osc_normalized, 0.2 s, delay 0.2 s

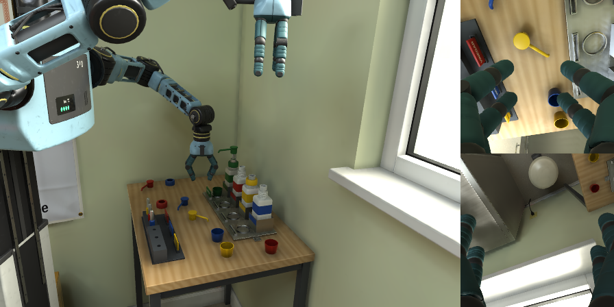R 576 -114 601, 0 0 -100, 0 100 0, 112, tips 19 -66 131, 19 66 131, -19 66 131, -19 -66 131. L 378 362 180, 0 -1 -100, 98 19 0, 43, tips 18 29 131, 19 -30 131, -19 -29 131, -19 29 131. Base. Camera 553 -787 642, -6 95 -31, 100 7 4

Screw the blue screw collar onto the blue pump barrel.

[0.000, 0.000, 0.000, 0.000, 0.000, 0.000, -1.00, 0.000, 0.000, 0.000, 0.000, 0.000, 0.000, 0.000, 0.000, 0.000, 0.000, 0.000, 0.000, -0.151, 0.248, -0.094, -0.002, -0.004, 0.617, 0.23, 0.000, 0.000, 0.000, 0.000, 0.000, 0.000, 0.000, 0.000, 0.000, 0.000, 0.000, 0.000, 0.000, 0.000, 0.000]
